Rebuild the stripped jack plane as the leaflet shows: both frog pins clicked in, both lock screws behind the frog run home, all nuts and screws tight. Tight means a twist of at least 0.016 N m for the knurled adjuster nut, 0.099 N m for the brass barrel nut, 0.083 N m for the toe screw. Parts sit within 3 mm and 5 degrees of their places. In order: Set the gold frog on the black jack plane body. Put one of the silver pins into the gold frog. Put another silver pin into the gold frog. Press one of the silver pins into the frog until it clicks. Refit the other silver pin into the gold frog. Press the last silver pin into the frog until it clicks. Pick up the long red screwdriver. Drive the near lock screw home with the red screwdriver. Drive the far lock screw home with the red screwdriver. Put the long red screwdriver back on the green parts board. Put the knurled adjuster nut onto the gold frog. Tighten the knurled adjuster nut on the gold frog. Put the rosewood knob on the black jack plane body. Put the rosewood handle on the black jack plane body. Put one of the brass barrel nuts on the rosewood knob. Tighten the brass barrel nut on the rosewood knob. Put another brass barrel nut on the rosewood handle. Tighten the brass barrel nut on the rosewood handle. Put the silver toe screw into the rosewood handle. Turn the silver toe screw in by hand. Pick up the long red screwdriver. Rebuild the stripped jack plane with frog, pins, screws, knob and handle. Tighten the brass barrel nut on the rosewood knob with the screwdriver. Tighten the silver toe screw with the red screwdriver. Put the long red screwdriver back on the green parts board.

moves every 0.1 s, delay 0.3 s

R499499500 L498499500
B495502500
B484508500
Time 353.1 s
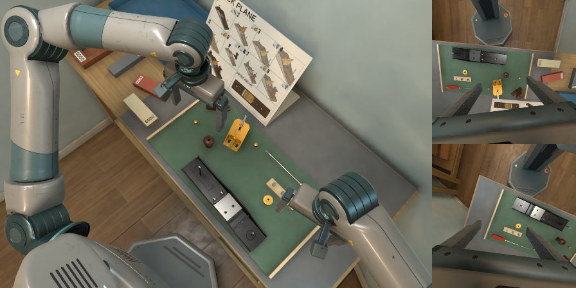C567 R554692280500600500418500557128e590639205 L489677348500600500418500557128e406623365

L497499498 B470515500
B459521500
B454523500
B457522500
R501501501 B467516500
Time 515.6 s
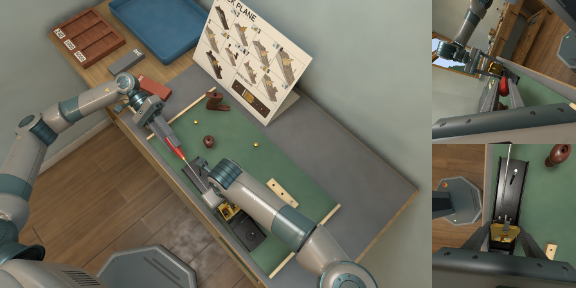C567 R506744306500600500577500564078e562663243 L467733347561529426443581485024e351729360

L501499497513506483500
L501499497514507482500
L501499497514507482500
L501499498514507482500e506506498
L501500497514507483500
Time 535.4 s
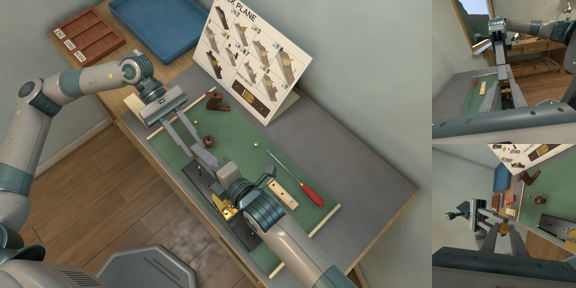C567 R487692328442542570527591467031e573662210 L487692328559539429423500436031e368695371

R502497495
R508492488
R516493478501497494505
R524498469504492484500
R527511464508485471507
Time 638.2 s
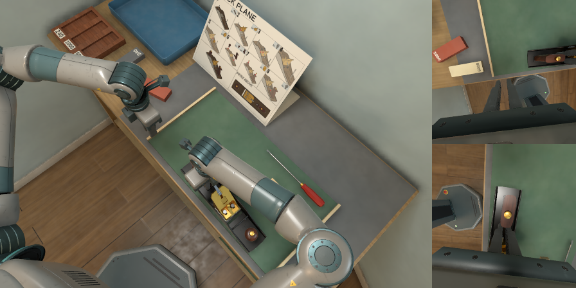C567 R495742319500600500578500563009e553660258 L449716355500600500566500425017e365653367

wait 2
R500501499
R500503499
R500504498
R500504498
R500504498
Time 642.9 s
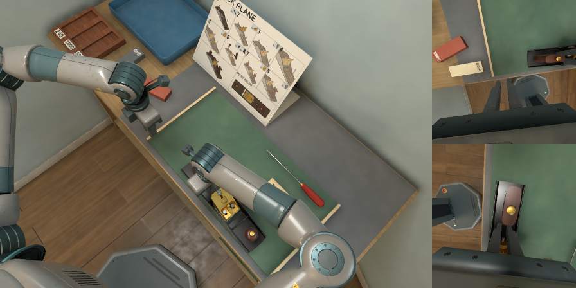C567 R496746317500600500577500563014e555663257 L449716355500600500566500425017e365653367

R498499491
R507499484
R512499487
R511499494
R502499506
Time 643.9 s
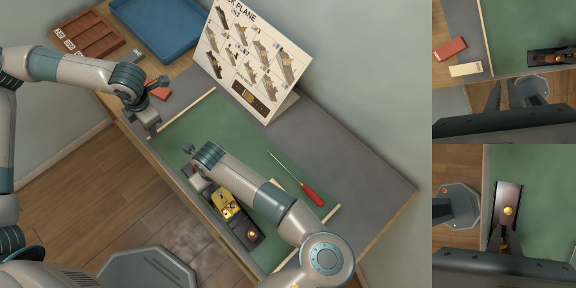C567 R496746318500600500577500564015e554662258 L449716355500600500566500425017e365653367

hold
hold
hold
R495499500
R493499499
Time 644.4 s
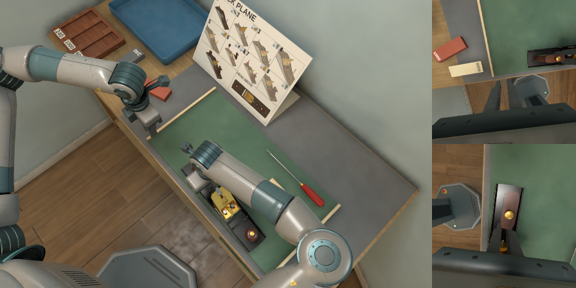C567 R495746318500600500577500563014e553662258 L449716355500600500566500425017e365653367

R497499493
R505499487
R510499488
R511499495
R502499507
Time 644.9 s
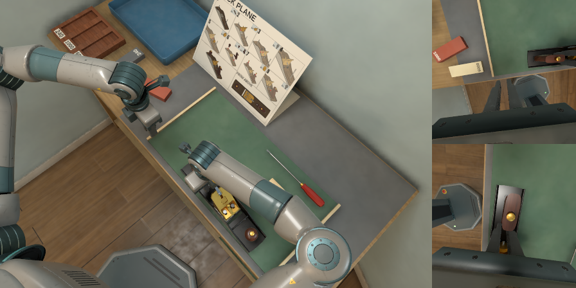C567 R494746318500600500577499563015e553662259 L449716355500600500566500425017e365653367

R493500514
R487500511
R488500503
R497499491e501496497
R507499483
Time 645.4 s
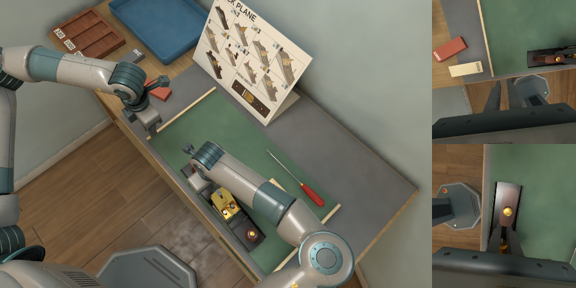C567 R495746318500600500577500564015e554663258 L449716355500600500566500425017e365653367

R512499487
R511499495
R502499507
R493499514
R487499510
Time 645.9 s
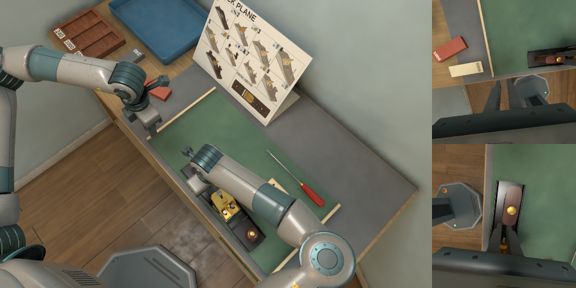C567 R496746316500600500577500563014e554662257 L449716355500600500566500425017e365653367

R488499504
R498499492
R507499484
R512499487
R511499495
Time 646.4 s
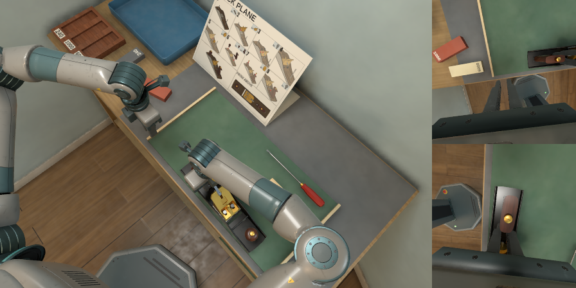C567 R494746319500600500577500563014e552662260 L449716355500600500566500425017e365653367

R502499507
R494500514
R492500508
R496499500
R500499495
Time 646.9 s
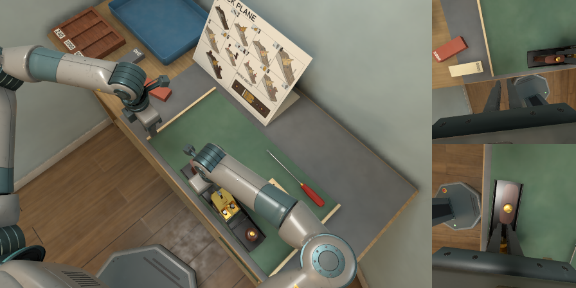C567 R497746317500600500577500563014e555662256 L449716355500600500566500425017e365653367

hold
hold
hold
hold
R495500501
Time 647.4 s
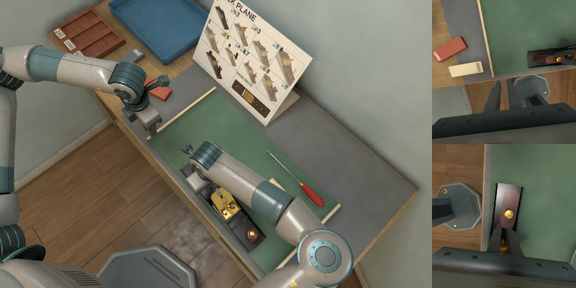C567 R495746318500600500577500563014e554662258 L449716355500600500566500425017e365653367

R491500501
R496499495
R505499488
R510499488
R510499495
R502499507e496501506
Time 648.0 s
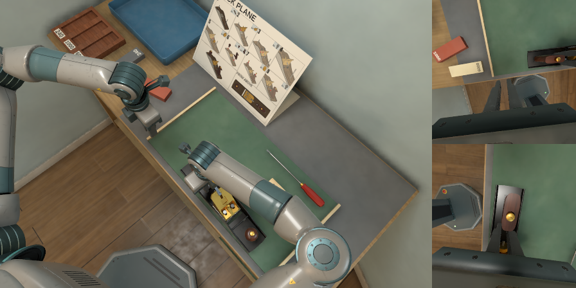C567 R494746318500600500577500563015e553662259 L449716355500600500566500425017e365653367

R493500514e490500514
R487500510
R488499502
R497499491
R507499484
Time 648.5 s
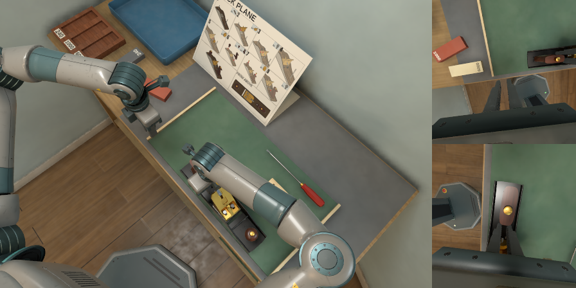C567 R496746318500600500577500563014e554662258 L449716355500600500566500425017e365653367

R512499487
R511499494
R502499507
R493499514
R487499510
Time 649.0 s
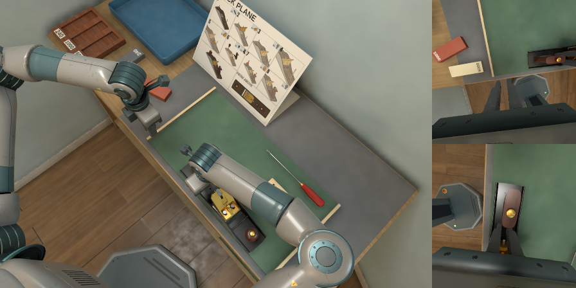C567 R495746317500600500577500563014e554662257 L449716355500600500566500425017e365653367

R488499503
R497499491
R507499484
R512499487
R511499494
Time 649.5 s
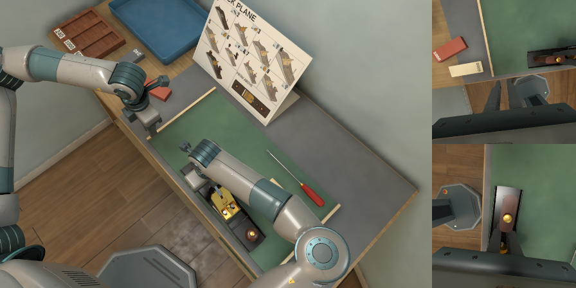C567 R494746319500600500577500563014e552662260 L449716355500600500566500425017e365653367

R502499507
R494499514
R492500508
R496499500e497497503
hold
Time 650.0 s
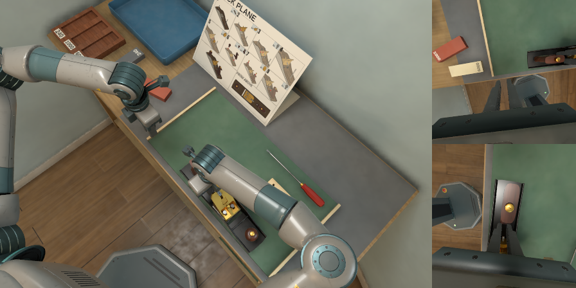C567 R497746316500600500577500563014e555663256 L449716355500600500566500425017e365653367

R501499494
hold
hold
hold
R494499501
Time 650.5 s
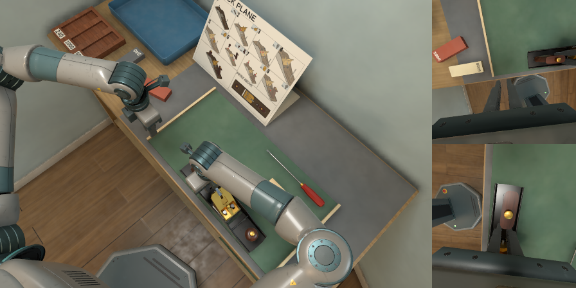C567 R495746318500600500577500563014e553662258 L449716355500600500566500425017e365653367

R491499501
R496499495
R504499488
R509499488
R510499495
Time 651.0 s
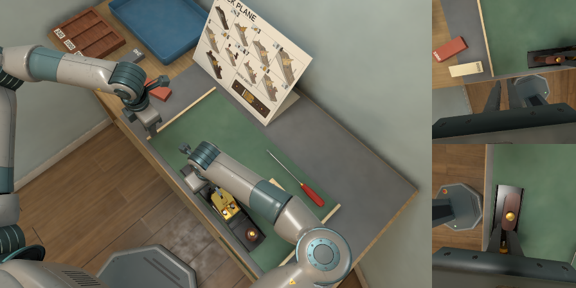C567 R494746318500600500577500563015e553662259 L449716355500600500566500425017e365653367

R502499506
R494500514
R492500508
R496499500
R500499494
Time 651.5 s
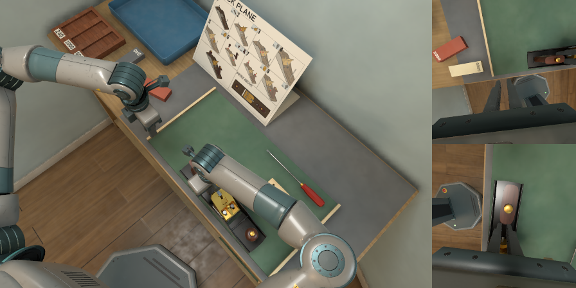C567 R496746317500600500577500563014e554662257 L449716355500600500566500425017e365653367

hold
hold
hold
hold
R495499501
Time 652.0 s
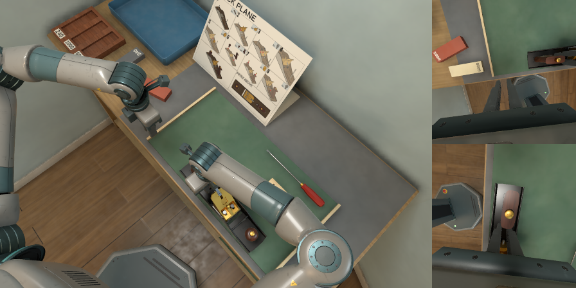C567 R495746317500600500577500563014e553662258 L449716355500600500566500425017e365653367

R492499501
R496499495
R504499488
R509499488
R510499494
R502499506
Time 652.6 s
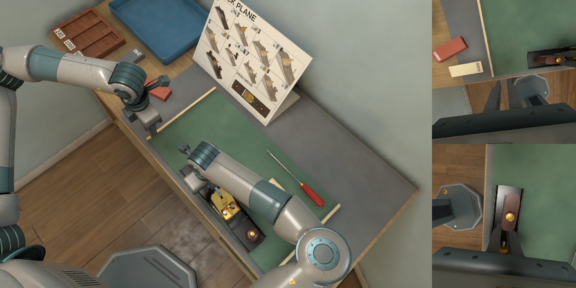C567 R494746318500600500577500563015e553662259 L449716355500600500566500425017e365653367

R495499514500501500500
R492500509
R495500501
R499500495
hold
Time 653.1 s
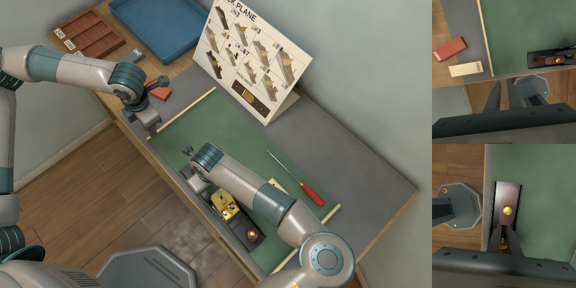C567 R496746317500600499577500563014e554662258 L449716355500600500566500425017e365653367

hold
hold
hold
R500495499500500500503 L490499506
R500488498500500500504e499491498 L479499513
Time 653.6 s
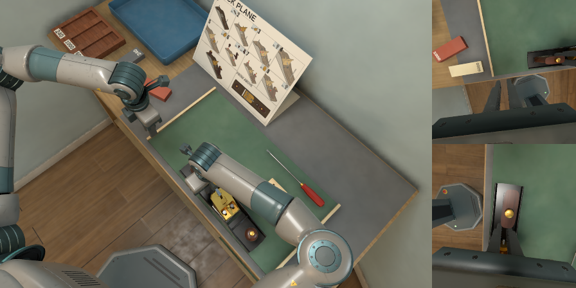C567 R495746317500600500578500563014e554663258 L449716355500600500566500425017e365653367

R500473498 L463499524
R499458499 L451499532
R499444499 L443499537
R500437500500501500500 L441499539
R506439499500507500503 L441499540e448514490
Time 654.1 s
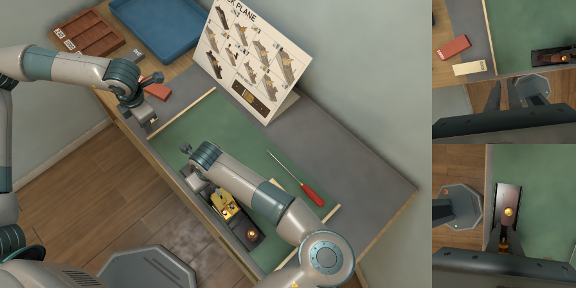C567 R495743317500600500578500563018e553660257 L444716359500600500566500425017e359654367

R515448498500515500507 L441499540e452512488
R529468498500530500500 L441499539e456511487
R542487498500544500504 L441499539e458512486
R551501498500554500500 L441499539
R554506498500558500504e513498476 L441499540
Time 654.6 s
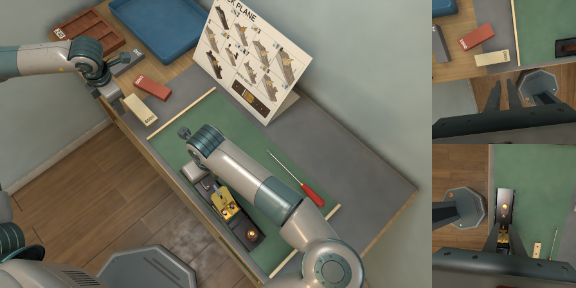C567 R496719317500600500582500557025e552647253 L420716375501600500566499425017e336660363

R555508498500559500500e512499477 L441498540
R554508498500559500500e510499479 L441498539
R554509498500559500500 L445498536
R554510498500558499504 L452499531
R554511498500558499500 L464499523
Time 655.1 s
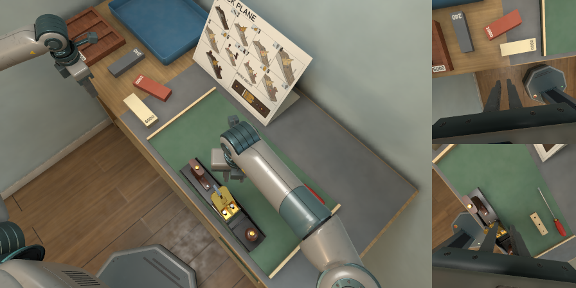C567 R516718317500600500599500489033e557645242 L395716392501600499566499425017e319665357

R554512498500558499503 L475499516
R554512498501559499500e506504490 L487498508
R554512498501559499500e505504493
R554512498500559499500e504504495
R554512498500559500504e503505498
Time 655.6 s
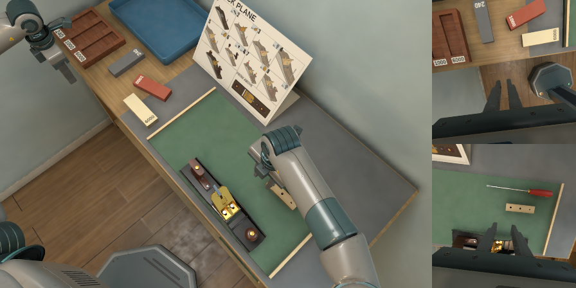C567 R538722317499600499557500418040e561646235 L376716405501600499566499425017e312669353

R553513498500559500500
R552512499500558499500
R547513499500553499500
R540513499500546499500
R527515498500531499500
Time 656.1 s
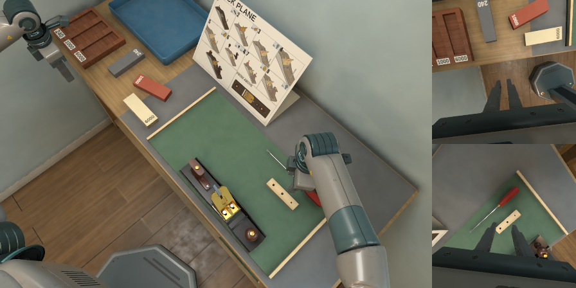C567 R560728317499600500475499403044e563648232 L375716406500600500566500425017e311669353

R516514498500516499503
R507510498
hold
hold
R499500499
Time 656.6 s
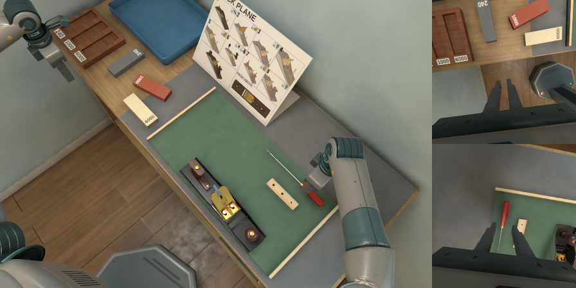C567 R575734317499600500425499433047e564651233 L375716406500600500566500425017e311669353

hold
L500499499
hold
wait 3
L501498498
L502498498
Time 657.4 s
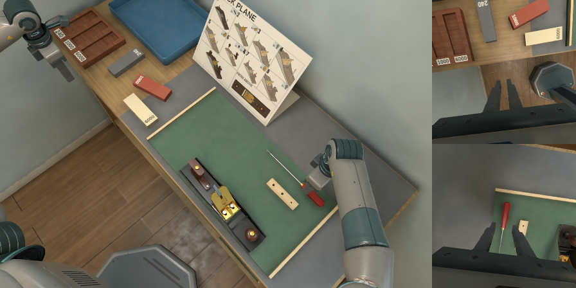C567 R576735317500600500425500434047e564652234 L375716406500600500566500425017e311669353

hold
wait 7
R501515498501501500500
R502530497
R502542497
R502540498
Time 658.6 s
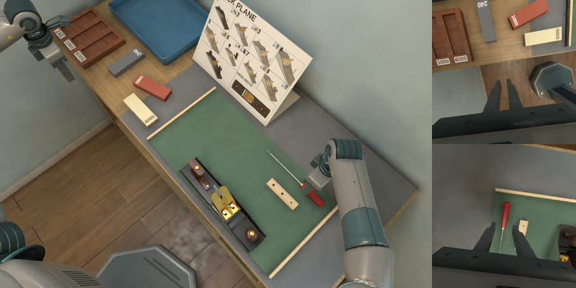C567 R576735317500600500425500434047e564652234 L375716406500600500566500425017e311669353

R500528499
R500514499
hold
hold
hold
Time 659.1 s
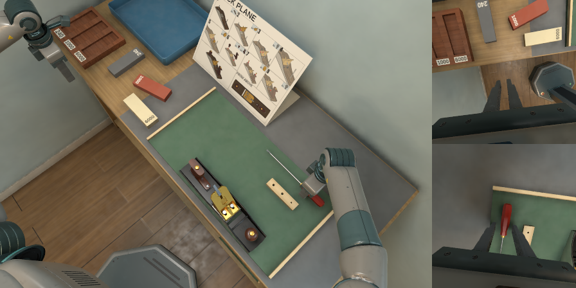C567 R576749317500600500424500434047e566659234 L375716406500600500566500425017e311669353

R500499499500501500460
R500499499500501500460
R500499499500500500465
hold
hold
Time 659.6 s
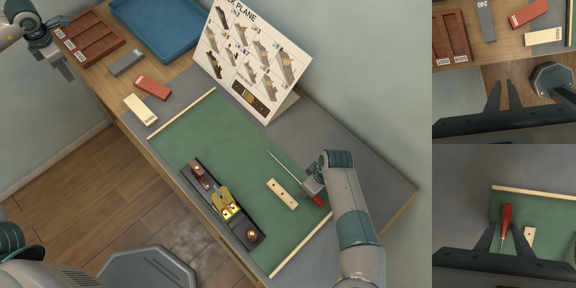C567 R576750317500600500424500435035e566659234 L375716406500600500566500425017e311669353

hold
R499488498
R497476499501498500500
R488460503502489500500e495480499
R476451506502477500500
R463448511503465500500
R454450514504457500500
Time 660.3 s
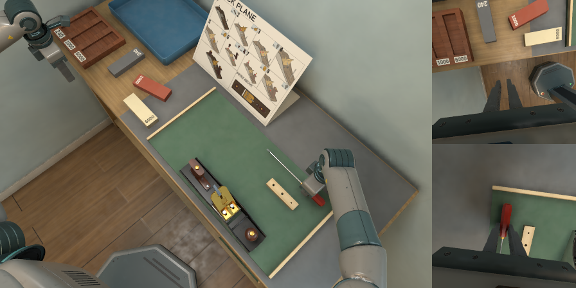C567 R576747317500600500425500434023e566658234 L375716406500600500566500425017e311669353

R449454515504452500500
R447458516505450500500
R444463517505449499500
R441469518506449499500
R438477519506448498500e488493520
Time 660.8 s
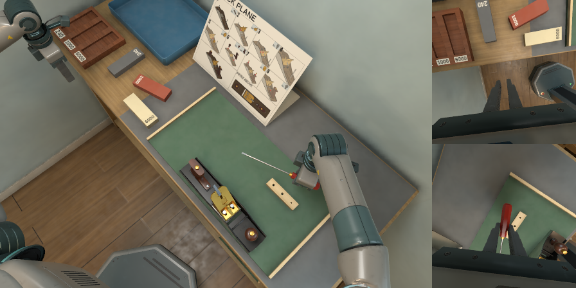C567 R562728322499600505463504407023e563649233 L375716406500600500566500425017e311669353

R436484520506449498500 L502499498499501499503
R435489520506450497500 L511497493496507496500
R433492520507450497500 L523496487492515492506
R433494520507450497500 L541493479487525486500
R433494520508450497500 L555491473483533479505e526497515
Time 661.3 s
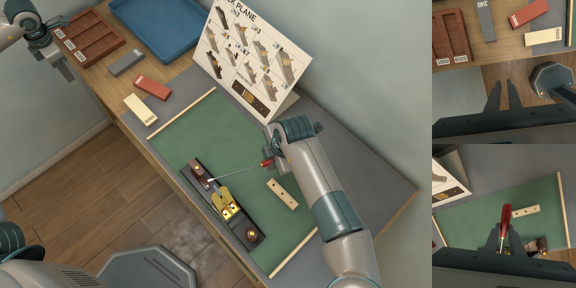C567 R537716330496599511536512407023e559644239 L375716406500600500566500425018e311669353

R433495520508451497500 L564488468482538473500
R433494520508451496500e479504534 L567487467482539469505
R433494520508451495500e476503535 L567485466485538465500
R433494520509451495500 L567484467487536461504
R433494520510451495500 L566484467490534458500
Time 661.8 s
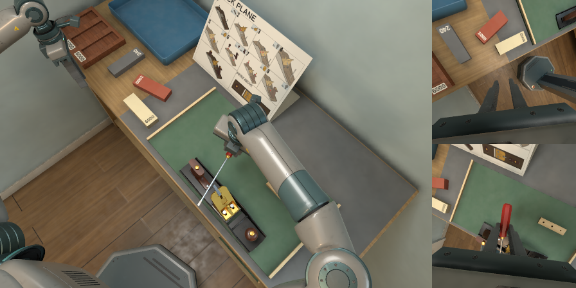C567 R509713339491598516589515456023e552645251 L392713398517596478533474410029e318668357

R434494520510452495500 L566484468492531456505
R439494518509455495500 L566483468494528454500
R446495516508461495500 L566482469495525452505
R459495511507470497500 L565483469497521450500e527537510
R471497507505479498500 L562485468498517451500
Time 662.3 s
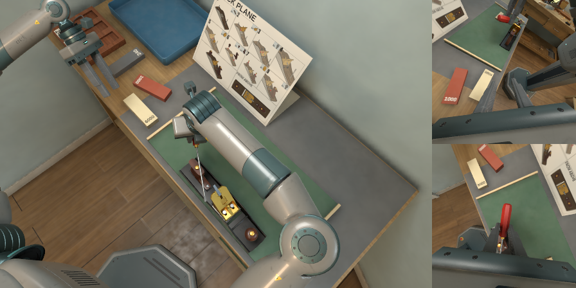C567 R481711348486597520596509526023e542647265 L419708385544572446465458416043e329675363

R485498503 L555492466499510463500
R494498500502495500500 L547500463499505478500
R498498499 L540507461
L534511460500500497500
L528511465
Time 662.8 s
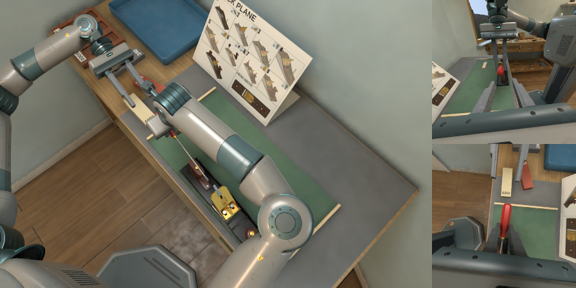C567 R465710353482596521577500564023e533649274 L446702373560534428425494435048e340689367

L521509472e506504501
L514506482
L509503488
L505501493
L503500496500500500460
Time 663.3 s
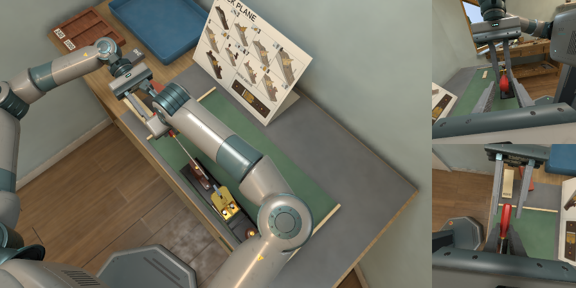C567 R464710353482596522576500565023e533649274 L460706358562528427424500436048e343695368

L501500498500500500460
L500499498500500500463
hold
hold
hold
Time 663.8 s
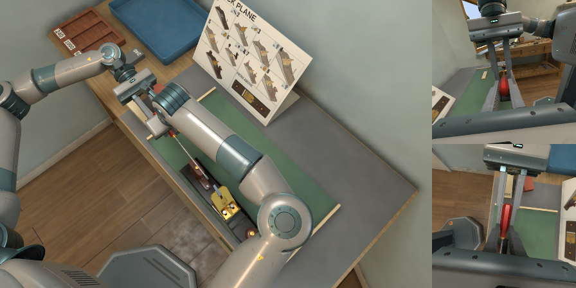C567 R464710353482596522576500564023e533649275 L462707355562528427424500436023e344695368

hold
hold
R500499498500500500525
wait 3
R502492497
R504481495
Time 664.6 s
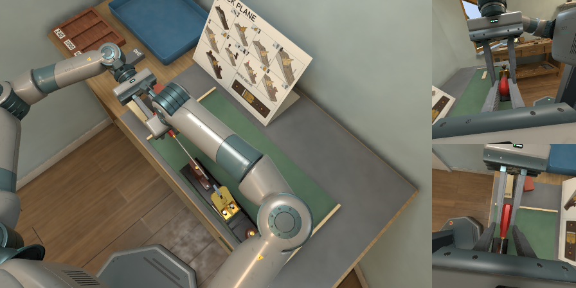C567 R464710353482596522576500565048e533649275 L462707355562528427424500435024e344695368

R512469485
R523461472499500499500
R535466457499500498500e526480464
R544480446498500497500e534486456 L501499498
R550495440497500496500
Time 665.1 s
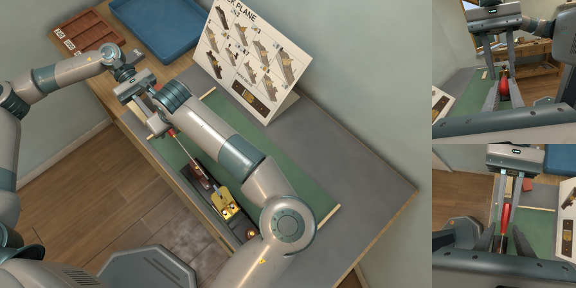C567 R466704351482596522576500565048e534647273 L462707355562528427424500435024e344695368

R553504437496500496500
R553507436495500496500
R553508435495501496500
R552508435495501496500e534508443 L500498498
R553508435495500496500e532509440 L500496498
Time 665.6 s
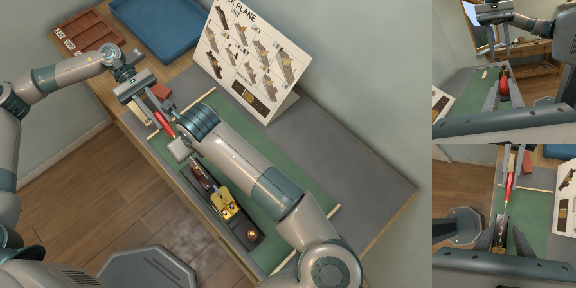C567 R485698329486597519576498565048e548642254 L462707355562528427424500435024e344695368

R553508435495500496500e529511438 L501490498501501501500
R554508435495500496500e526514437 L504482499503502503500
R553508435495500497500e523518436 L507474499506503506500
R553508435495500497500e519519435 L510467500509504508500
R553508435494500497500e516521435 L511464500512505510500
